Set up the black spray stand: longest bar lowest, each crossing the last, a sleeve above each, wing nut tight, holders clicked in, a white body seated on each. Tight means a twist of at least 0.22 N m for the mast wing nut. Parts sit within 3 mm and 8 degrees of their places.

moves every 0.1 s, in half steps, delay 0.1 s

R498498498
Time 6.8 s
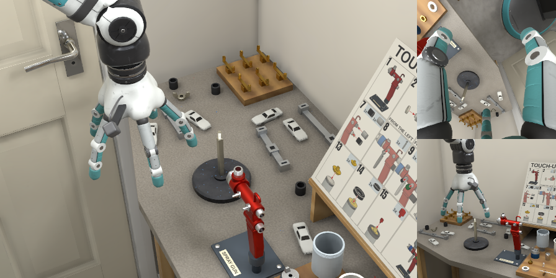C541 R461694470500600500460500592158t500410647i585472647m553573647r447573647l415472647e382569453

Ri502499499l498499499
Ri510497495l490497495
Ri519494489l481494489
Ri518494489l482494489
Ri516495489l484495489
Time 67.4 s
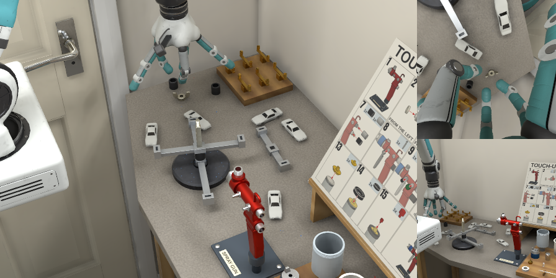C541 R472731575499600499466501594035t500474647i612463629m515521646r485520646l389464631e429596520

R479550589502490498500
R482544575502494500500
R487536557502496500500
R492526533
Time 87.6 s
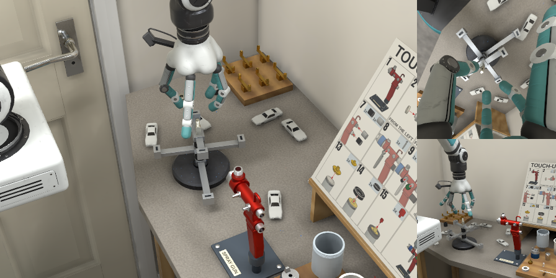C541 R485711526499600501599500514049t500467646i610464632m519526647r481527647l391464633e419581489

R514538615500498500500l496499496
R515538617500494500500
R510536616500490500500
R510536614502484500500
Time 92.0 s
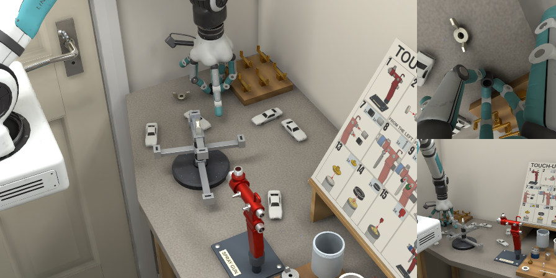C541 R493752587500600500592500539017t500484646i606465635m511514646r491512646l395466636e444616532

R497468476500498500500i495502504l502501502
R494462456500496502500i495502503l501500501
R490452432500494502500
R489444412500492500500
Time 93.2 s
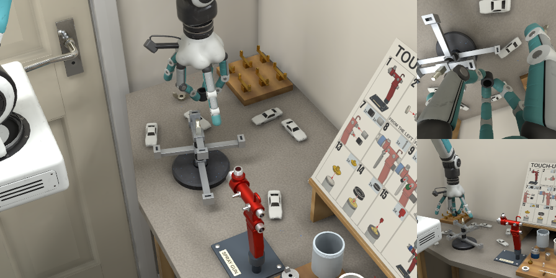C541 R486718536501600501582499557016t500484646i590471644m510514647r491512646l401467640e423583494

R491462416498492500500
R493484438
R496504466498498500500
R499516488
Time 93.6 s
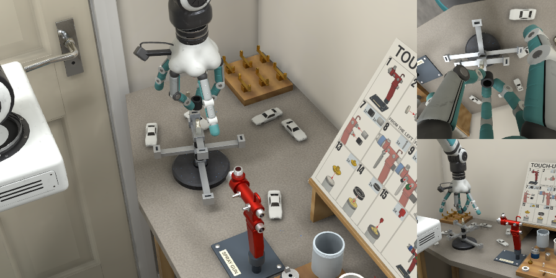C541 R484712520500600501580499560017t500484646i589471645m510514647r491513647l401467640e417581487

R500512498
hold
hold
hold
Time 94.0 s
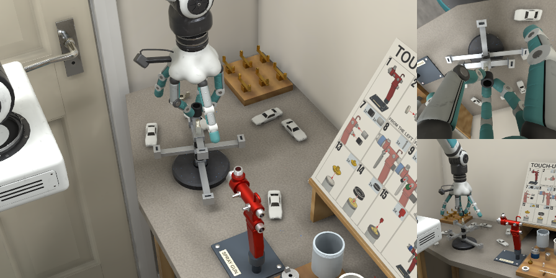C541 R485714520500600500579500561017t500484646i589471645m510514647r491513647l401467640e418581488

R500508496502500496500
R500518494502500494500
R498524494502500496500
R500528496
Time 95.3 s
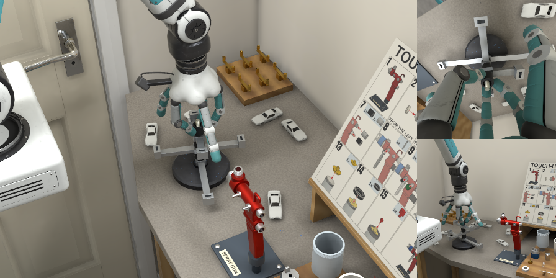C541 R485726519503600501579497561017t500484646i589471645m510514647r491513647l401467640e426584491

Rt500502499m499498499r502498499l499500500
Rt500499500m500501500r500501500
Rr500501500l499499499
Rt500499500m500501500r500501500
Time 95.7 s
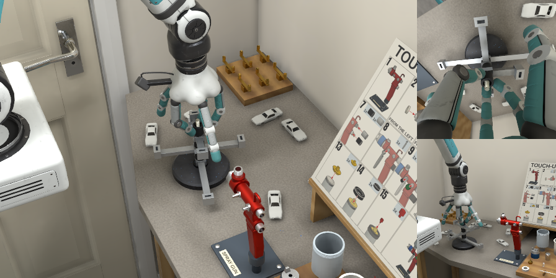C541 R485726519503600501579497561020t500482647i589471645m511515647r490514648l401468640e426584491

Rm501501500r499501500l501500501
Rt500497500m502502500r498502500
Rt500494499i508497496m504504499r496506499l496499497
Rt500495500i513496493m502503500l493498495
Ri513496492m501502500r498503499l491497493
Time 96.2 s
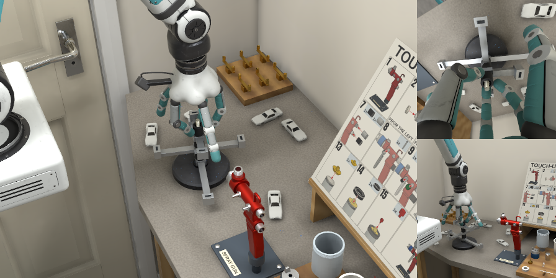C541 R485726520503600501579497561028t500478646i593470643m513518646r487517647l400467640e426584491

Ri513496491r499501500l493498495
Ri511497492
Ri508497493l495499496
R500490496i505498495l494498495
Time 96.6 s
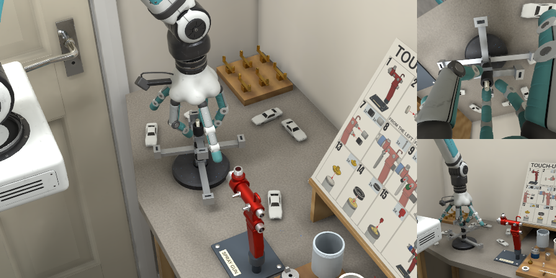C541 R485726520503600501579497561031t500476647i609465633m514519647r486519647l393465634e426584491

R500478496i503499497
R498456498
R498440500
R497438512
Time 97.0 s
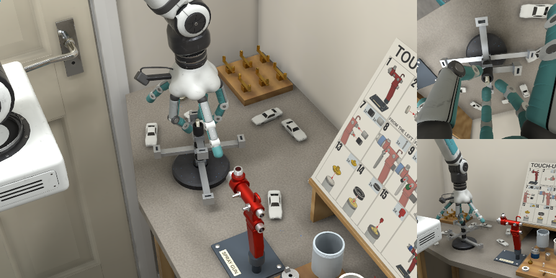C541 R485719520503600501579497561031t500476647i612463629m514519647r486519647l389464631e419581488

R494450530
R487486561
R483524589
R482544603500494500500
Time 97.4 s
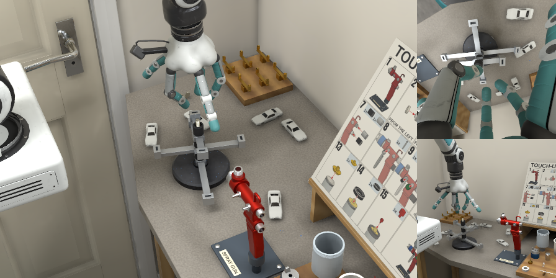C541 R483713530503600501579497561031t500476647i612463629m514519647r486519647l389464631e418582492

R480546603500486502500
R480546601500474502500
R480544601500464502500
R480544601502456502500
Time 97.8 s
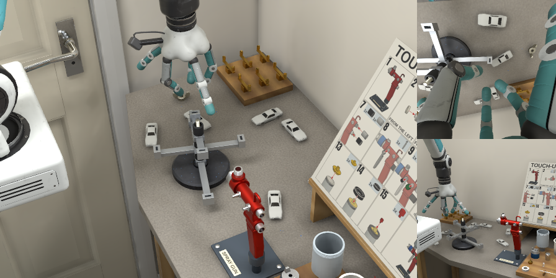C541 R479723553502600500570499572031t500476647i612463629m514519647r486519647l389464631e426588507

R482546601502454502500
R483550593500456502500
R483554583500462502500
R487554561502472502500
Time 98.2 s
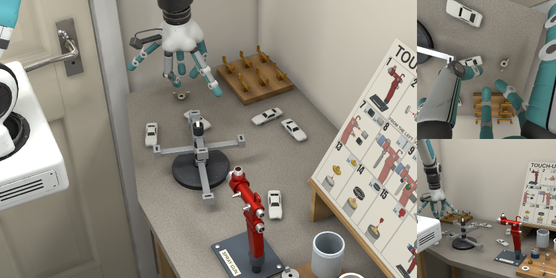C541 R475734575500600499543501590031t500476647i612463629m514519647r486519647l389464631e431598522

R492552536502480500500
R497538516502488500500
R498524504
R500510498
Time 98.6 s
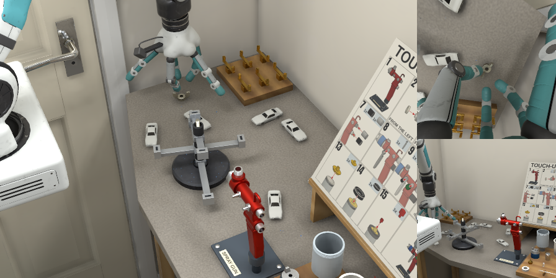C541 R473744583500600499531501595031t500476647i612463629m514519647r486519647l389464631e434605529

hold
hold
hold
R498490496500496500500t500501500m500499500r501499500
R498484496500488500500
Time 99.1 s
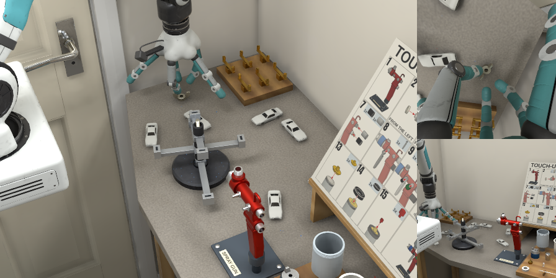C541 R473745582500600500531500595031t500476647i612463629m514519647r486519647l389464631e434605529

R498490498502464500500
R500500498502442500500
R500506498500450500500
R500508498500472500500
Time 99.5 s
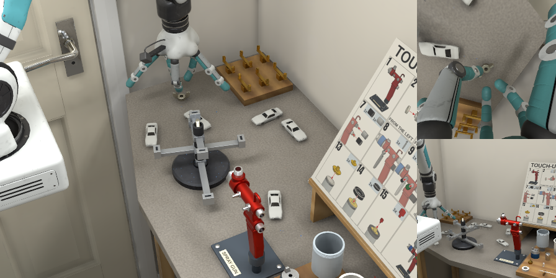C541 R473744582500600501506500600029t500477647i612463629m514518647r487518647l389464631e433604528

R498506498500488500500
hold
hold
hold
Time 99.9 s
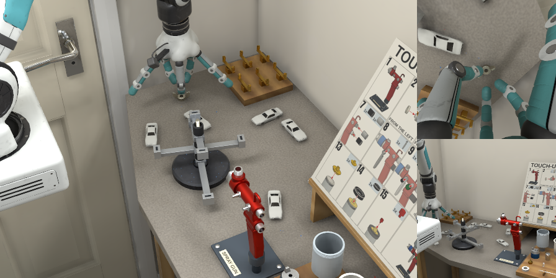C541 R473745582500600500492500600029t500477647i612463629m514518647r487518647l389464631e434605529

R500506498500496498500
R500516498500492498500
R498526498500494500500
R498530496500496500500
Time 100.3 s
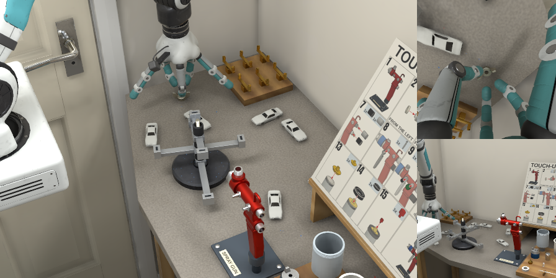C541 R473749583500600500488500599029t500477647i612463629m514518647r487518647l389464631e435607530

R500528496500496500500
R500520498
hold
hold
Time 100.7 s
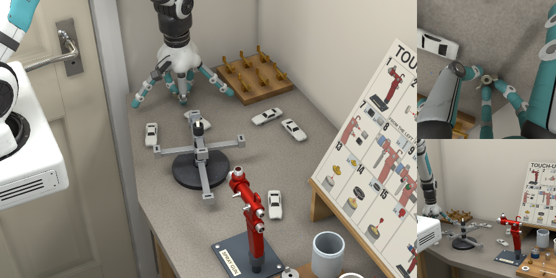C541 R473754582500600500487500599029t500477647i612463629m514518646r487518646l389464631e436610532

Rt500502500m499499500r501499500
Rt500505500m497497500r503496500
hold
Rt500505500m497496500r503496500
Rt500505500m497496500r503496500
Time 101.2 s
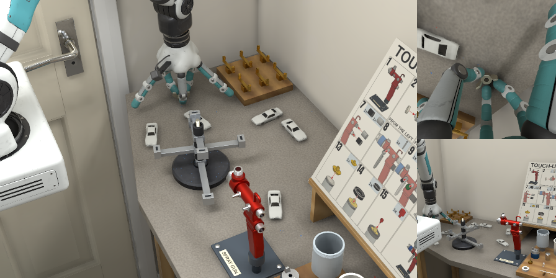C541 R473754582500600500487500599021t500482647i612463629m511515646r489515647l389464631e436610532

Rt500505500m497496500r503496500
Rt500500499m500500499r503496500
Rt500503498m498498498r501498498
Rt500507496i497501503m497495497r503496497l501500501
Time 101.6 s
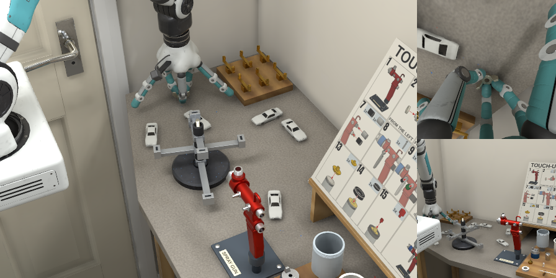C541 R473753583500600500487500599016t500483647i612463629m510514647r491512647l389464631e436610532

R498502496t500509496i494502505m496495497l505502504
Ri494502505l507503506
R498490498t500507497i494502505m497495497r503496497l506502505
R498478496i494502505m497494497l506502505
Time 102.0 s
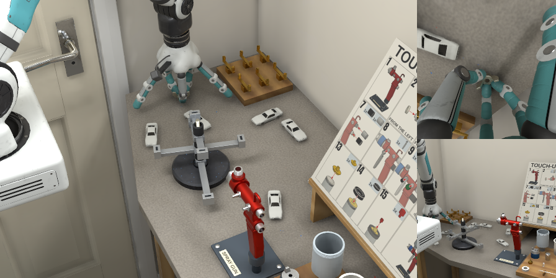C541 R473754582500600500487500599015t500485646i607465634m509514646r491512646l394466635e436610532

R500460494502496500500t500505497i494502504m498495498r502496498l506502504
R501444488502490500500i494502504r502497498l503501502
R504428470500482500500i494502504
R509418449498474500500t500505498l501500500
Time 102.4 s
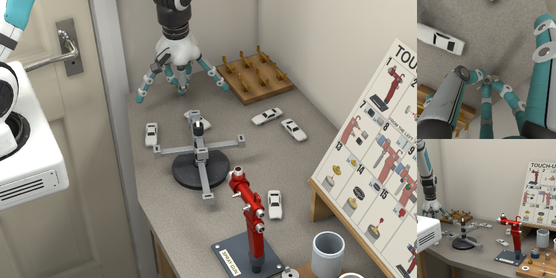C541 R473744581500600501481499598015t500485646i600468639m510514647r491512646l400468640e433602526

R514426423500468500500i496501502
R517440401500462500500t500506497i497501502l503501501
R518452391500458500500i497501502m497494497r502496498l505502503
R520458389498456500500t500507496i496501502l507502504
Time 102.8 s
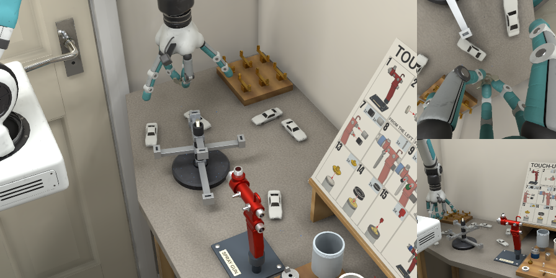C541 R477729563500600501457499590015t500485647i595469642m510514647r492512646l402468640e428590510

R520460389498454500500i495502502
R520460389498456500500l505501502
R518462391498462500500i498501501r503496498
R518464395498466500500
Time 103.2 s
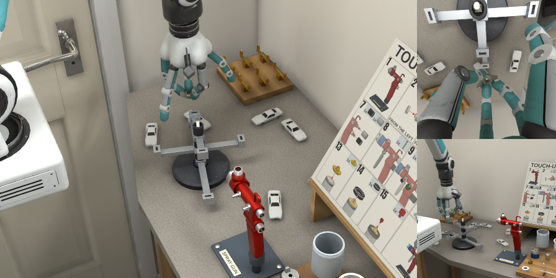C541 R481721539500600501430499571015t500485646i590471644m510514647r491512646l409470644e423584496

R515468411498474500500
R512476429498482500500
R507488454498490500500i499500501l501501501
R505500476t500505497m498494497r502496498l500500501
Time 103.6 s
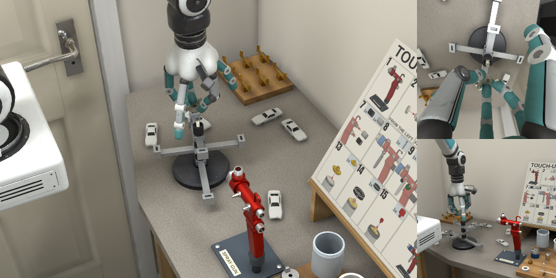C541 R484715522500600501418499558015t500485646i590471644m510514647r492512646l410470644e419581488

Rt500505498i501499500m498495498r501497499l499500500
R500500496t500504498i504499498l496499498
Ri505499497l495499497
Ri504499497
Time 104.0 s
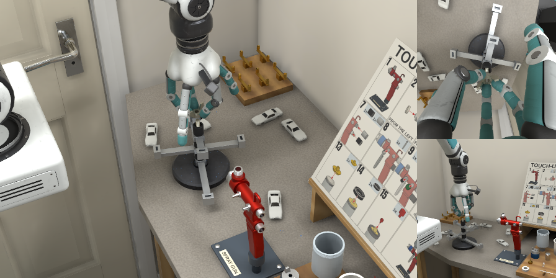C541 R485715520500600500418500557015t500484647i592470644m510513647r491512647l408470644e419581488

hold
R500504498502500500500i502499499l498499499
R500510498
R500512498
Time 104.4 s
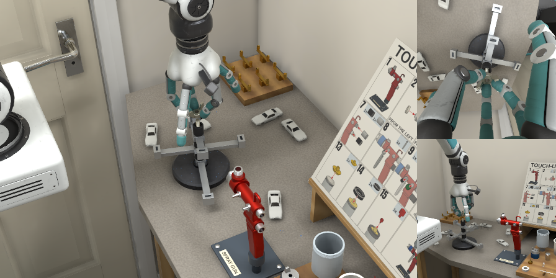C541 R485716520500600501418499557015t500484647i595469642m510513647r491512647l404469642e420581489

R498512498
R498510498
R500508498
R500504498
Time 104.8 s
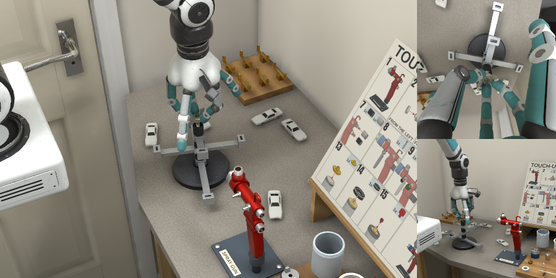C541 R485719520500600501418499557015t500484647i596469642m510513647r491512647l404469641e422582490

hold
hold
R498502496
R498506496
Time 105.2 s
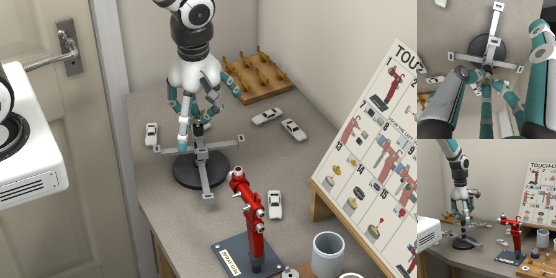C541 R485720520500600501418499557015t500484647i596469642m510513647r491512647l404469641e422582490

R498506498
R500504498
hold
hold
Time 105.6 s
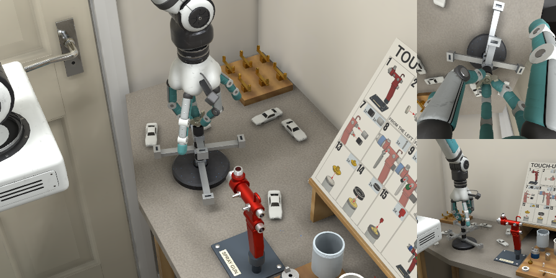C541 R485721520500600501418499557015t500484647i596469642m510513647r491512647l404469641e423583490

R500500498502542500500t500507496i501500500m497494496r503496497
R500500496502586500500t500512494m494490494r506492495
R498500496500600500500t500517490i498501501m491487491r508488492l502501501
R498500496500602502500t500519489m489485490r508486491l504501502
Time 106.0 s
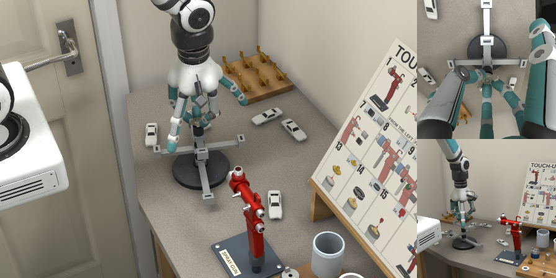C541 R485721520500600501448499585014t500485646i597469641m510513646r493512646l404469641e423583490

R498500496500602502500i496501502l505502503
R496500496500602500500i495501502r507487491l505501502
R496500496500602500500
R496500496500602500500
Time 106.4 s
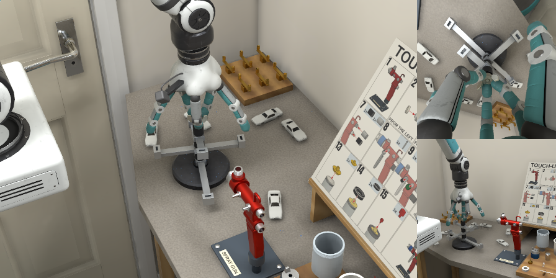C541 R485721520501600501522499598013t500485646i592470644m509512646r493511646l409470644e423583490

R496500498500602500500
R496500498502602500500
R496500498502602500500
R496500498500602500500t501518489i499501501m492485490l500501501
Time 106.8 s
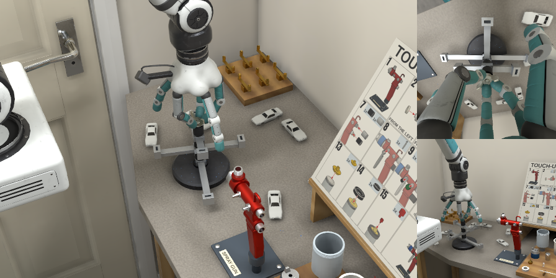C541 R485721519502600501584498554013t500486646i590471644m509513646r492511646l410470644e422582490

R496500500500602500500
R496500500500602500500
R496500500502602500500
R498500500502602500500
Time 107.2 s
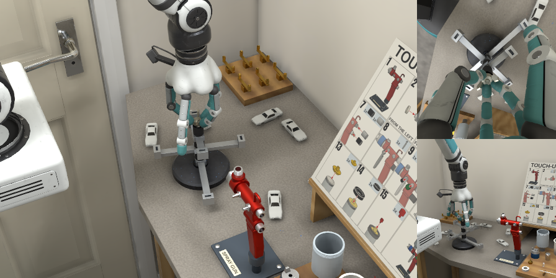C541 R484721519501600499598498480013t500486646i589471645m509513646r492512646l410471645e422582490

R498500500500604500500
R498500500500596500500
R498500500500558500500
R500498500500520500500
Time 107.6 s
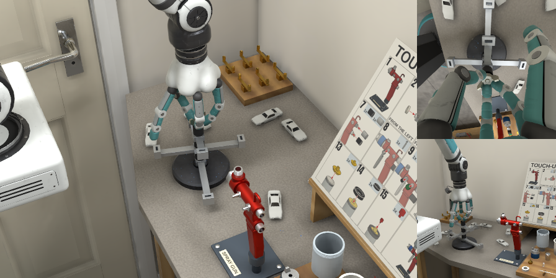C541 R484721519501600499561498421013t500486646i589471645m510513646r493512646l410471645e423583490

hold
R500500500502500500500t501518489m491484489r506486491
hold
hold
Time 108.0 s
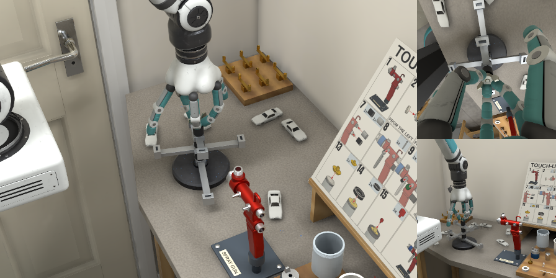C541 R484721519500600499558499418013t500486646i589471645m510513646r493512646l410471645e423583490

Rt501513492m493488492r505490494
Rt500505498m498496498r502496498
Rt500499500m501500500r500501500
hold
Rm501500500r500500499
Rt500499499m500500499r499500499
